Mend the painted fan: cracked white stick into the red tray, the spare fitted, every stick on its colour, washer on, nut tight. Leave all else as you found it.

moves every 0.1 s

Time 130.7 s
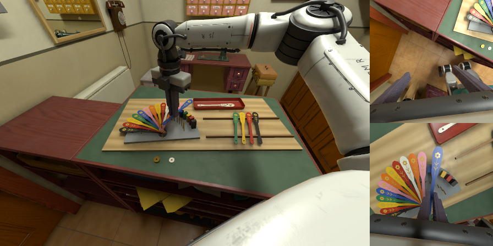C544 R486585350500600499582499443008e556513324 L396538270500600500591500540128e388485197 E476544

R497501501
hold
hold
R494502500
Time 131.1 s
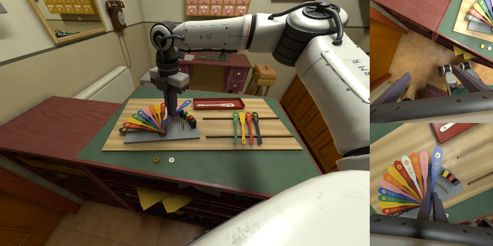C544 R485585350500600500582500443008e556513324 L396538270500600500591500540128e388485197 E476544

R489504500
R492504500
R497503500501500500500
R500503500
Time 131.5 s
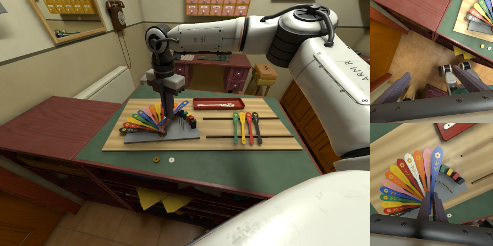C544 R482587350500600500582500443008e552514324 L396538270500600500591500540128e387485197 E476544

R500503500
hold
R501501500
hold
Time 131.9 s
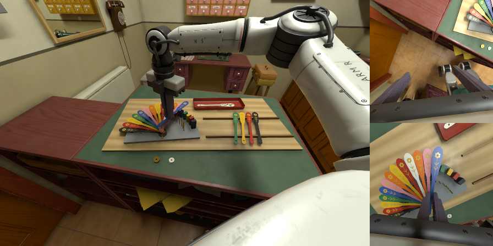C544 R482587350500600500582500443008e553514325 L396538270500600500591500540128e388485197 E476544

hold
R500504500
R500508500
R500507500
